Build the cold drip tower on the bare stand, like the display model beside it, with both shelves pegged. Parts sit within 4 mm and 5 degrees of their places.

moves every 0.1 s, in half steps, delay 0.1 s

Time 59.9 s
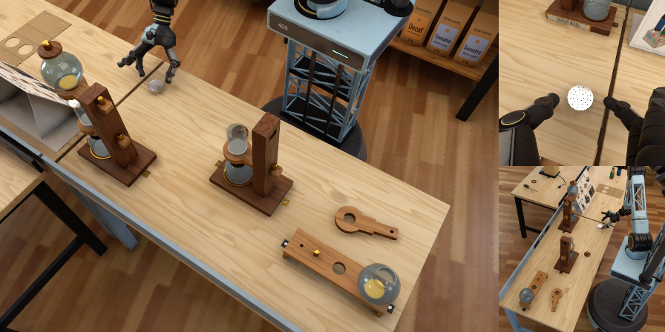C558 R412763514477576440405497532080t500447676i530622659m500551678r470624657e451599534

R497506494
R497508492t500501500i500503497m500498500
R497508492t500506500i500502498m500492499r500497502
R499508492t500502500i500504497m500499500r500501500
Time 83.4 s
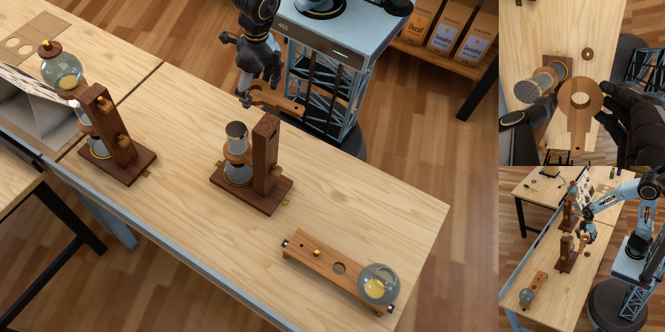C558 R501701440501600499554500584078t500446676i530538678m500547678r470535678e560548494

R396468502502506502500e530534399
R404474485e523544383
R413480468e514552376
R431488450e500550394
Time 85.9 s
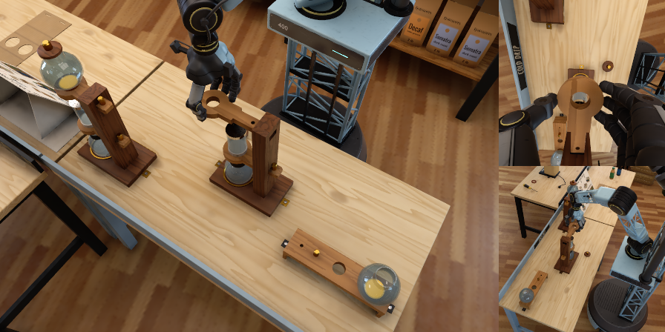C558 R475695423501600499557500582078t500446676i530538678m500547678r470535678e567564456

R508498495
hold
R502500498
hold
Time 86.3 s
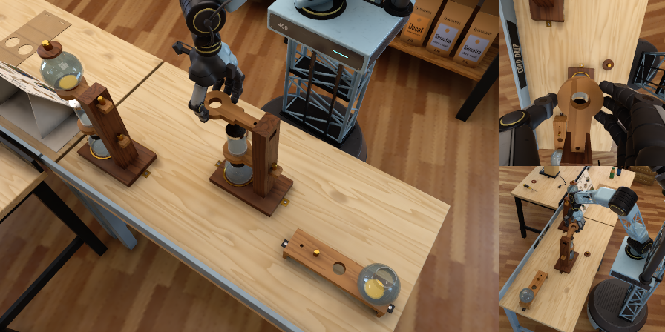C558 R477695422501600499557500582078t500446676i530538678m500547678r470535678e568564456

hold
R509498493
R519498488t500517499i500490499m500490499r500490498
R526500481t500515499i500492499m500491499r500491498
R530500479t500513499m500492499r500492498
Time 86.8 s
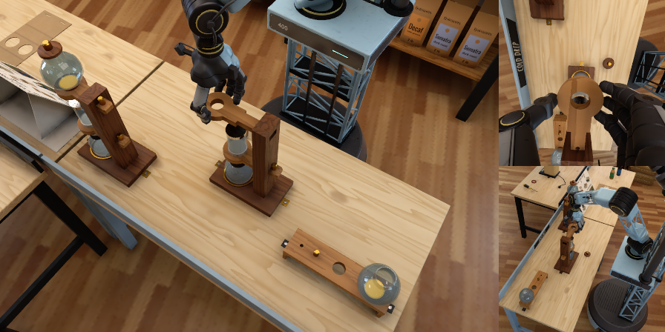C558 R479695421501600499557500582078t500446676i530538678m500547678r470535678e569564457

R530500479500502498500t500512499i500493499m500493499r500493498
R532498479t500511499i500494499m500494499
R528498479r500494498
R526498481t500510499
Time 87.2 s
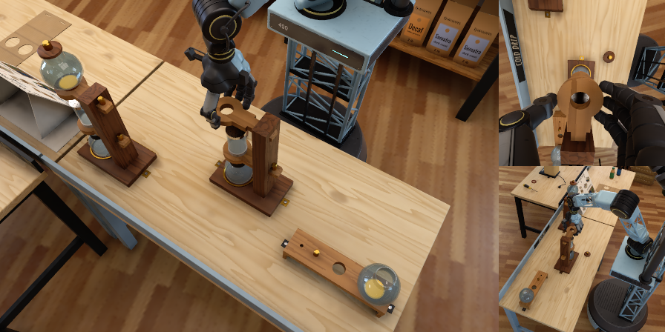C558 R485695417502600499557500582079t500445676i530539678m500547678r470535678e574564457

R521500486t500510500
R515500489i500495500m500495500
R509498493
Rt500509500r500495499
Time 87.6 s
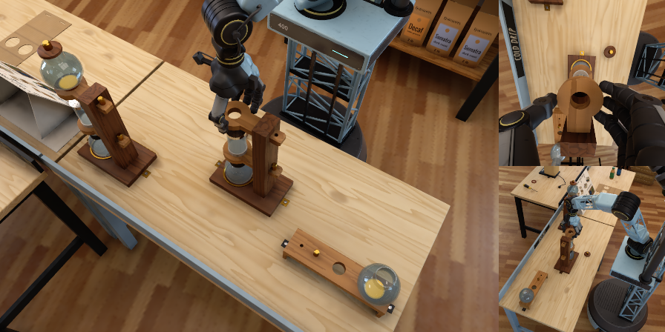C558 R489695413501600499557500582079t500445676i530539678m500547678r470535678e577565457

hold
hold
R504500498t500507500i500498500m500497500r500500501
Rt500497503i500520503m500508502r500518505
Rt500478504i500554497m500526503r500549502
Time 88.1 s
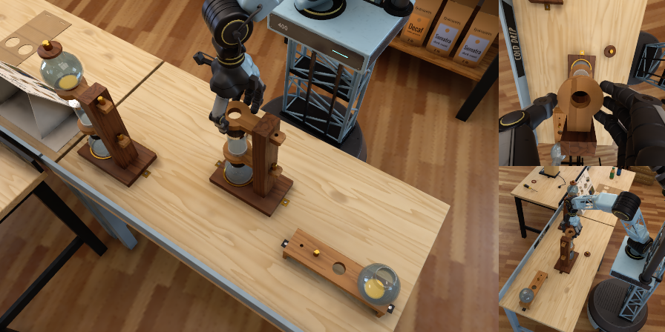C558 R490695413502600499557500582080t500445676i530541679m500548678r470536679e577565458

Rt500467501i500569485m500533501r500579482
Rt500471498i500555480m500532497r500559481
Rt500481496i500533481r500532484
Ri500516489m500510498r500514490
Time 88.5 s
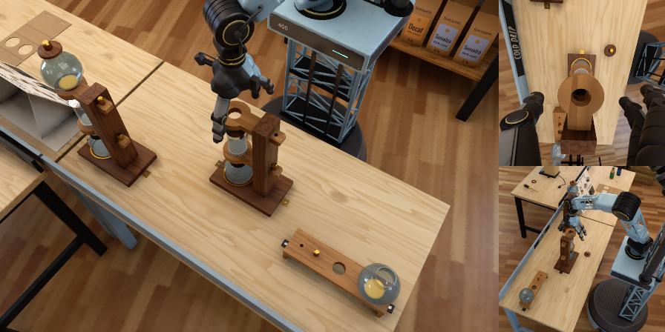C558 R490695413502600499557500582147t500415678i530612666m500585679r470611667e577565458

Rt500497499r500510493
Rt500496499i500504497m500501500r500508494
R498488502t500501499m500496500r500505496
R495468507t500506499m500492500
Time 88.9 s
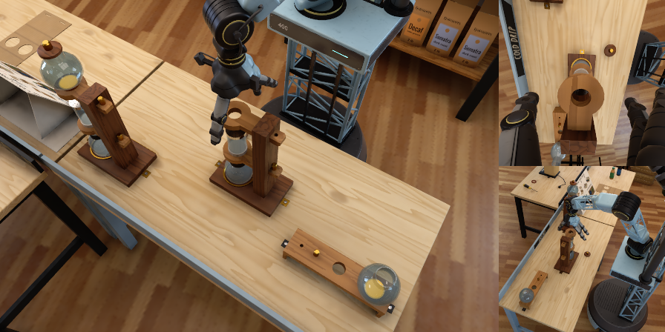C558 R490695413502600499557500582152t500408676i530624657m500591678r470623658e577565458

R508450499t500509500m500490500r500501499
R536444482t500510499m500490499
R565448466t500510499m500490499
R580456454t500508500m500490500
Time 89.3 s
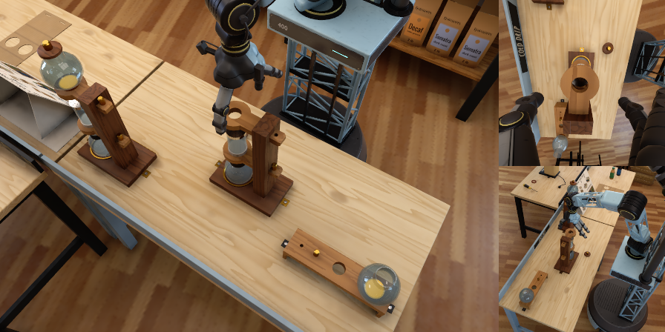C558 R495684411502600499558500582134t500419676i530625657m500577678r470624657e580562464

R583472448t500507500m500490500
R584496438t500506500m500490500
R580518430500500500500t500507500m500489500
R571536429t500507499m500489500
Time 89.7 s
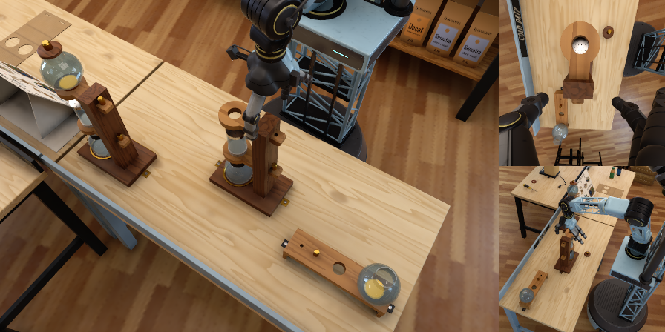C558 R512680399501600499558500582113t500428676i530625657m500564678r470625657e591563468

R563548428502492502500t500508499m500489500
R557558428505480508500t500508500m500489500
R553566429507468513500t500509500m500489500
R552570431508460517500t500509500m500489500
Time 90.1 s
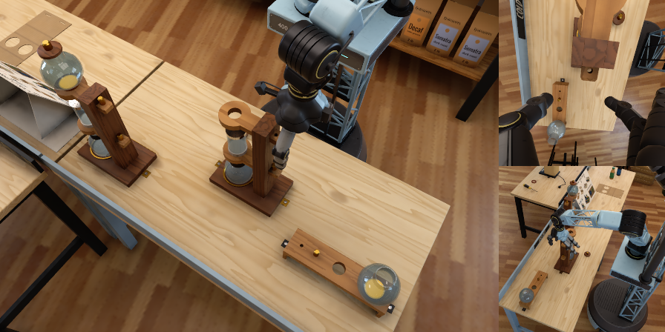C558 R525691384497600503550499587091t500436676i530625657m500551678r470625657e600572459

R548572433510454519500t500509500m500489500
R544574433508452521500t500509500m500488500
R542576436506450524500t500509500m500488500
R538576440503450526500t500510500m500494500
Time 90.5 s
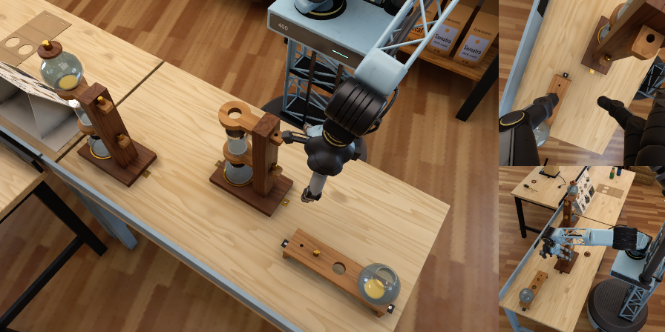C558 R535706370481598506519497598067t500447676i530625657m500537678r470625657e610585448

R535580442501450526500t500511500m500495500
R531584443499450526500t500512500m500496500
R525588445497450526500t500512500
R521590450494452525500t500512500
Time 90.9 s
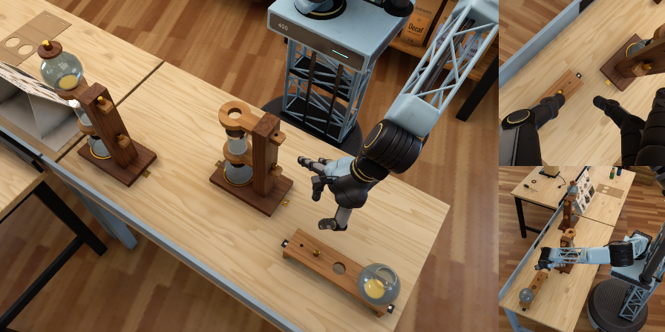C558 R541724357462593498483496598048t500459676i530625657m500530678r470625657e622600443

R516586456492458523500t500502499i500499501m500495499r500499501e545570486
R508578461492464519500t500501500i500500499m500499500r500500499e547576489
R507562469493472513500t500503500m500501500r500500499e544572494
R506548477495480509500t500503500i500500499m500498500r500501500e530554495
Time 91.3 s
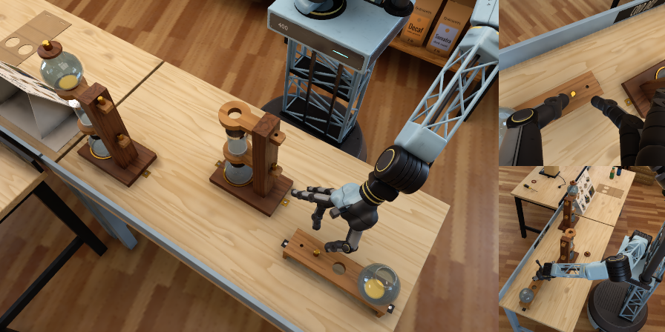C558 R544741348452586482456494590039t500465676i530623659m500527678r470624658e632615440

R501528486495486507500t500505499i500500499m500493498r500498502
R497512494t500502500i500505496m500501500r500501500
Ri500508493m500504501
Rr500501499
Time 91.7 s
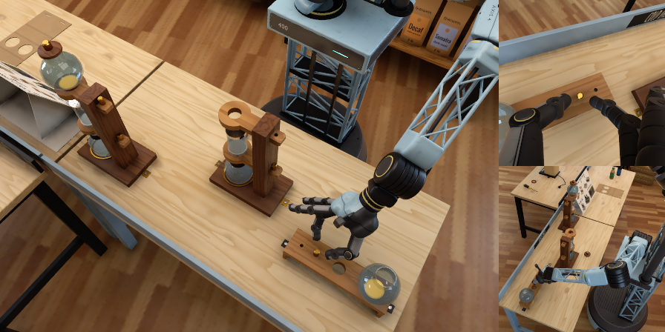C558 R545746345450583476449494586033t500469675i530620661m500525677r470625657e636623439

Ri500503497
hold
hold
R491518495t500503500m500496500
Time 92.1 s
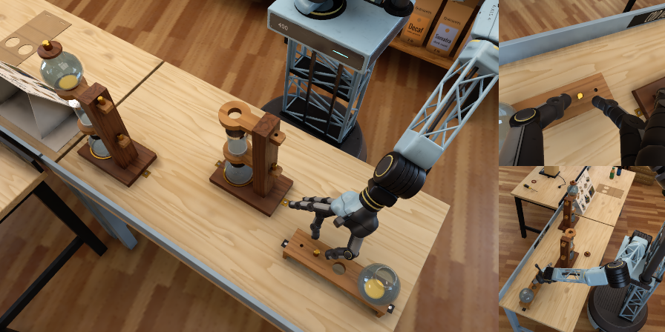C558 R545746345450583476449495586037t500469676i530624657m500529678r470625657e635623439

R485538491500500498500t500505500m500495500
R487544493m500495500
R494536497t500501500m500498499
R500520500t500504499i500497503m500493498r500496503
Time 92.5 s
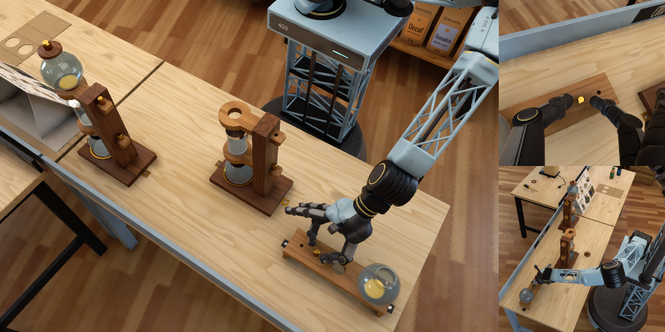C558 R542753344451584476449495586028t500473676i530625657m500524678r470625657e633626435

Rt500499500i500501500m500499500r500500501
Rt500502499i500499501m500497499r500500501
R500498502t500500501i500501499m500502501r500502498
Rt500501500i500500499m500499500r500499500
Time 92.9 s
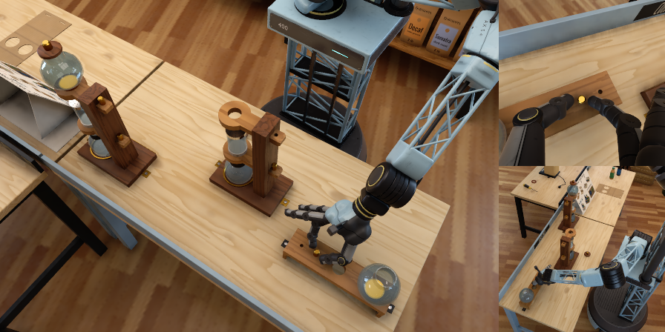C558 R542755344451584476449495586023t500474675i530623658m500521677r470625657e633628434

Rt500503499i500499501m500495499r500498501
Rt500502500i500502498m500498500r500504497
Rt500504501m500497501
Rt500503501m500498501
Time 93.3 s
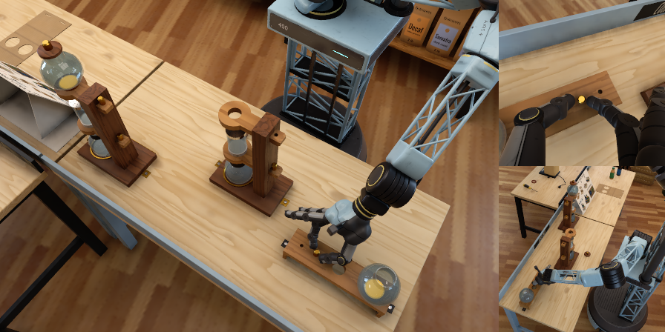C558 R542755344451584476449495586019t500476675i530621660m500518677r470620661e633627434

Rt500504501m500497501
Rt500505500m500495500
Rt500506500m500495500
Rt500503500m500499500
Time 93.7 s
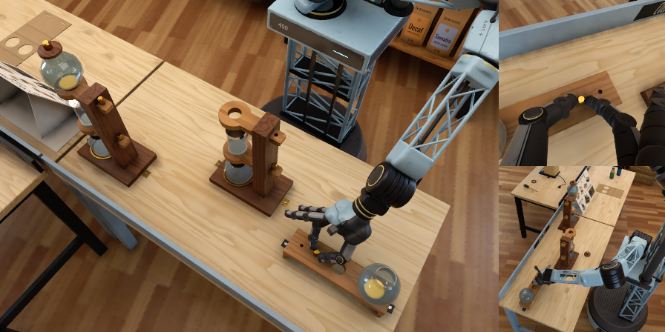C558 R542755344451584476449495586012t500480676i530621660m500515678r470623659e633627434

Rt500503499m500495498r500501499
Rt500505497i500499500m500490496r500498501
Rt500508496i500495504m500487494r500494505
Ri500493506m500488495r500492506
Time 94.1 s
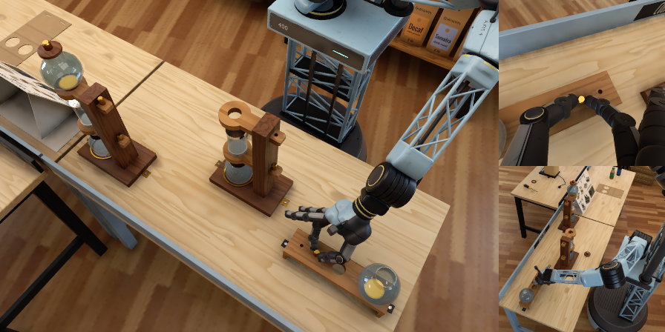C558 R542755344451584476449495586010t500481676i530619662m500514678r470619662e633627434

Rt500508497i500494504m500488495r500494505
Ri500496503r500496503
Ri500496503r500498501
Ri500494504
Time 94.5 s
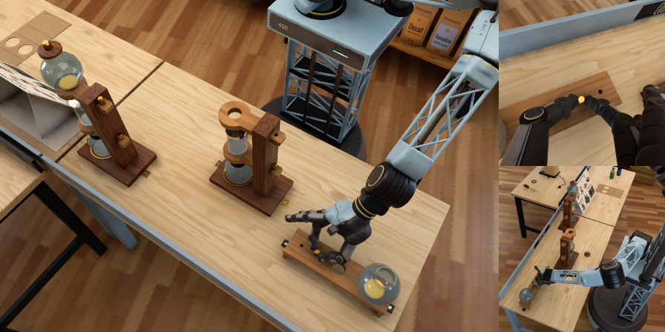C558 R542755344451584476449495586009t500482676i530611668m500514678r470610669e633628434

R500488500i500497502r500499501
R498470500r500496502
R498454502i500499500
R498448504
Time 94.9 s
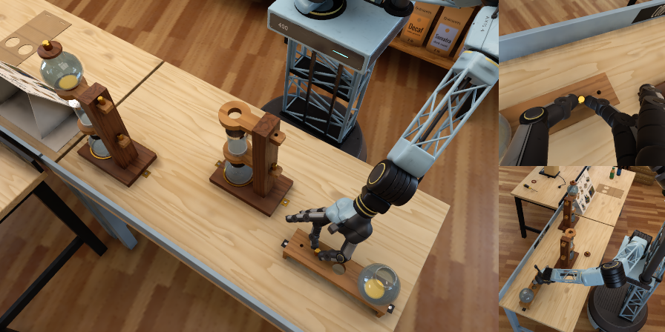C558 R542751344451584476449495586009t500482676i530607671m500514678r470606671e633626435

R495442513500504500500i500498501r500495502
R488428525500512500500i500495502r500495503
R484416540500522500500i500495503r500494503
R481414548502534500500i500495502r500495502
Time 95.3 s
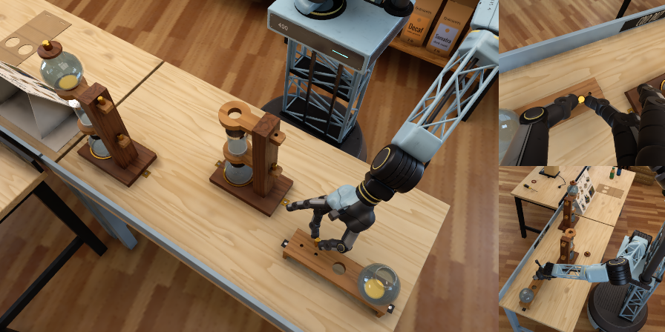C558 R541738348450584478454496589009t500482676i530602673m500514678r470600674e634619440

R481414550502544502500i500495502r500497501
R479414550502550502500i500497501r500497501
R477414552500552502500i500496502e515510511
R475414553500554502500
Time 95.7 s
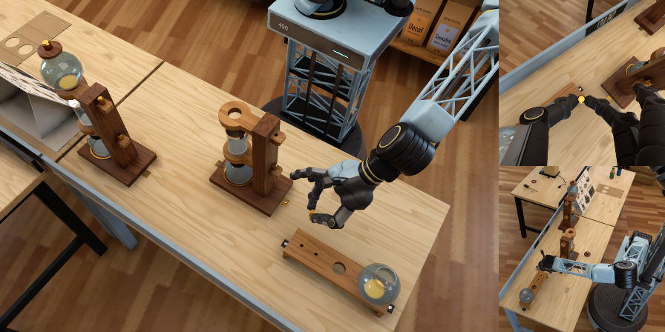C558 R537719359446584495484495599009t500482676i530597675m500514678r470595676e640619447

R475414553502556502500
R477414552502554502500
R475416553502552500500
R473416555502552500500
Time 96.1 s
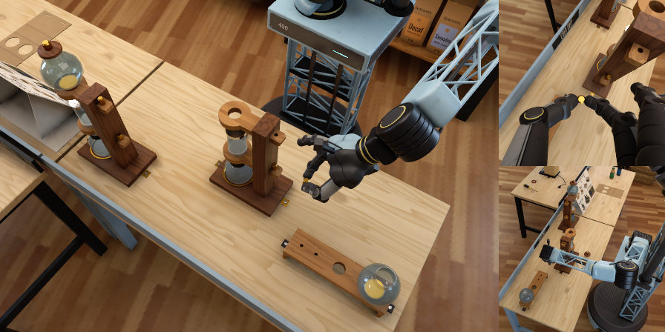C558 R532702370448584515522496598009t500482676i530594677m500514678r470595676e640618447

R471416555502548500500
R469420557502540502500
R467430557502528502500e489492495
R467448555502514500500e504510498
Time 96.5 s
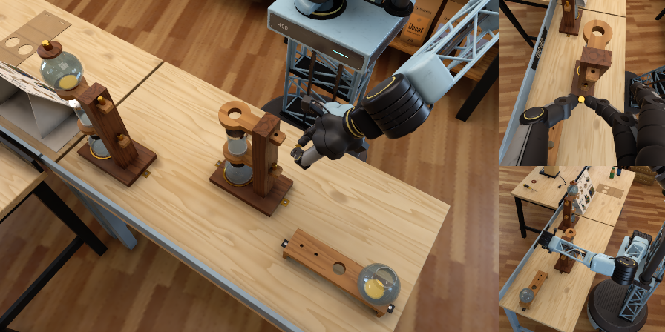C558 R526685382455584530550496586009t500482676i530594677m500514678r470595676e637615445

R468470545e506510499
R471492535
R476502520
R487504509
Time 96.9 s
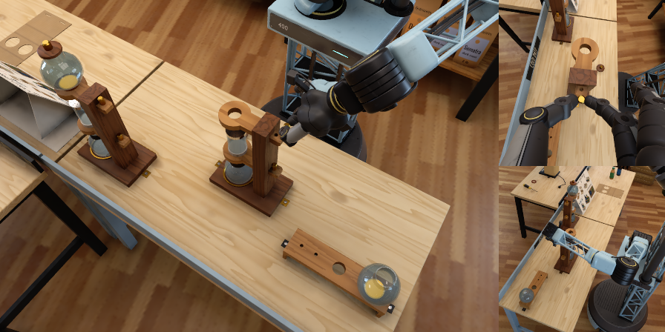C558 R520679391457584532553495585009t500482676i530594677m500514678r470595676e637615446

hold
hold
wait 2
R498500502500500502500
R496502504502498502500
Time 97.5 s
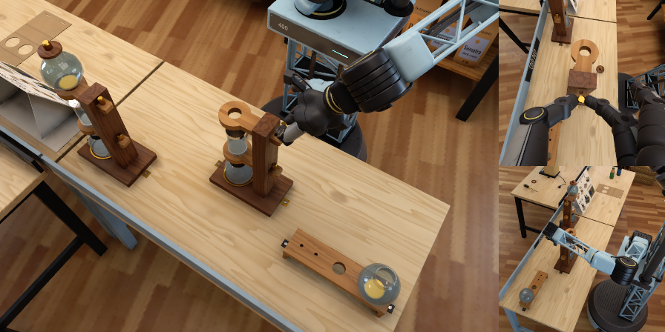C558 R519680391456584533553495584009t500482676i530594677m500514678r470595676e637615445

R495504507502498504500
R493506507
R493506507500498504500
R493506509502496502500
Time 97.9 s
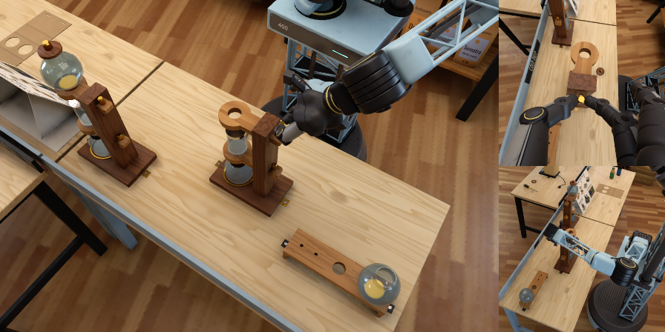C558 R518681392454583533553495585009t500482676i530594677m500514678r470595676e637617445

R493504509502496502500
R493504507
R494506505500500502500
R496510504500500502500
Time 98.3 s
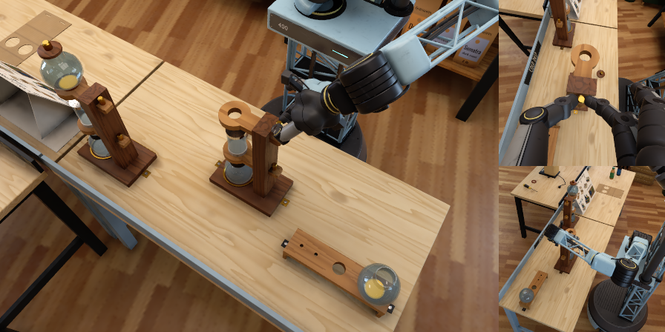C558 R517682394453582533551495586009t500482676i530594677m500514678r470595676e638617445

R498510502
R498510502
R498510500
R500512500
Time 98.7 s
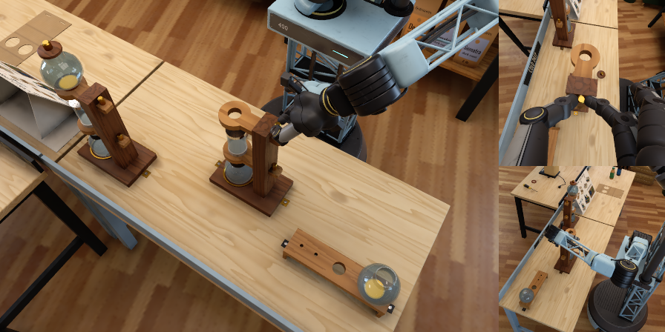C558 R516684394452581533551495586009t500482676i530594677m500514678r470595676e639618445

R500512500
R500512502
R500510502
R500510500
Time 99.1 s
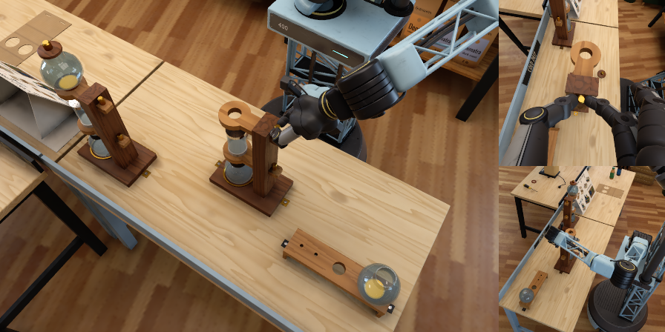C558 R516686395452581533551495586009t500482676i530594677m500514678r470595676e639620445

R500510500
R498512500
R498510500
R500510500
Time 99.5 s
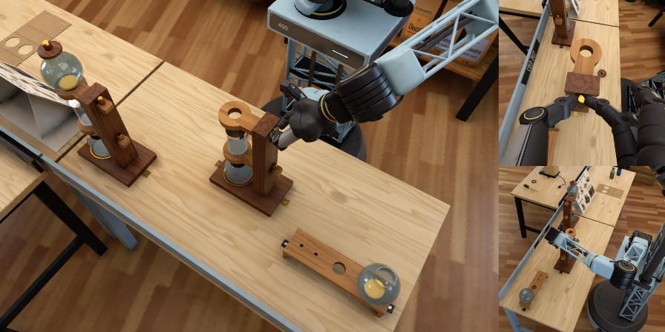C558 R516689395452581533551495586009t500482676i530594677m500514678r470595676e639621444

R500508502
hold
R500500500
hold
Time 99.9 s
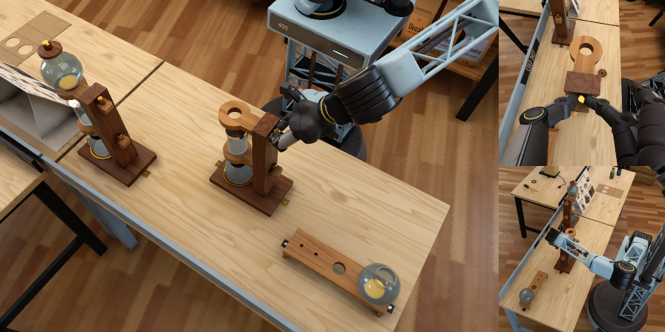C558 R516690395452581533551495586009t500482676i530594677m500514678r470595676e639621444

hold
hold
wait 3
Rt500504499m500494498
R500498500t500499500m500500501
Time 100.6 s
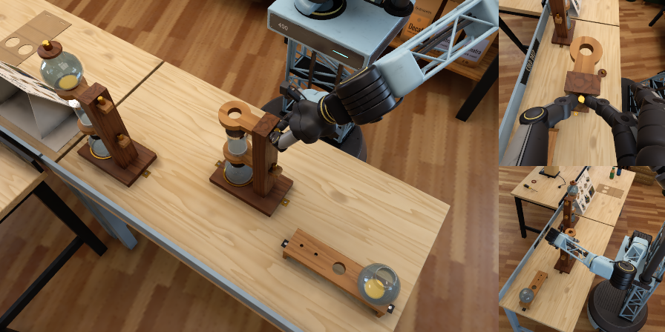C558 R516690395452581533551495586009t500482676i530594677m500514678r470595676e639621444

Rm500501500
R500498502t500499500
R498496502t500499500m500501499
R502494498t500498500
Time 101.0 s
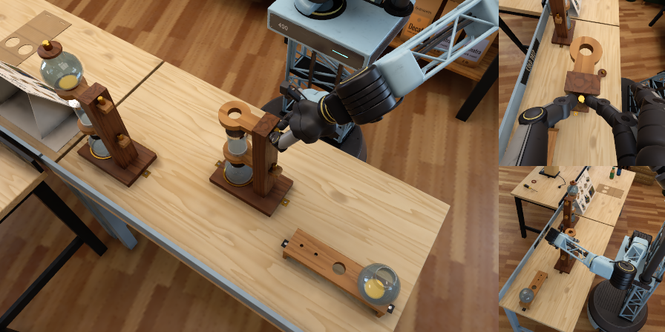C558 R516690395452581533551495586012t500480676i530594677m500516678r470595676e639621444

R517492488t500495500i500504498m500506500r500504498
R534490477500502500500t500492500i500517491m500509500r500516492
R543496464502520502500t500490500i500523486m500512500r500517491
R540506454502538504500t500488500i500520487m500512500r500516490
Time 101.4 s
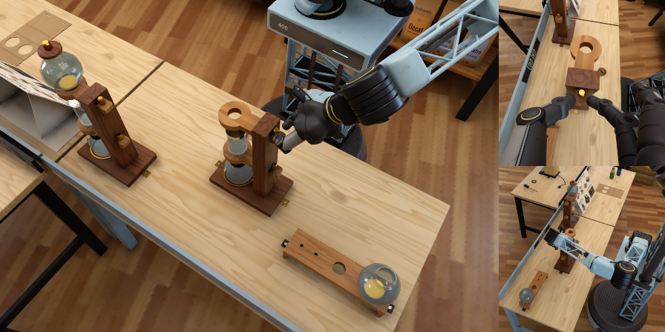C558 R520688392452581533551495586022t500476676i530600674m500521678r470601674e640621445

R535518446502550504500t500488500i500513490m500512501r500513490
R533520451502556504500t500488499i500508494m500512500r500512490
R530522453504558502500t500488500m500512500
R528524453504558502500t500488500i500504496m500512500r500505496
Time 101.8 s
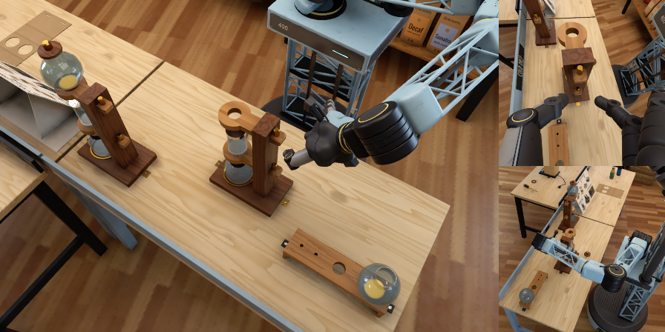C558 R528690382463579548576496565050t500462676i530621661m500535678r470619661e634632433

R524522456504558500500t500491500
R524520459504558500500t500495500
R522522460504558500500e419502448
R522522460504558500500e414474458
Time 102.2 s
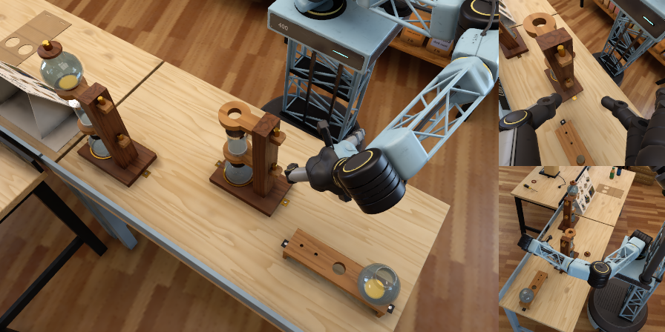C558 R535694373484577562596497529072t500451676i530624657m500546678r470625657e620641419

R520520462504558498500e405442469
R521520464504558498500e395422476
R521518464504558498500e392422482
R521518464502558498500e398434488
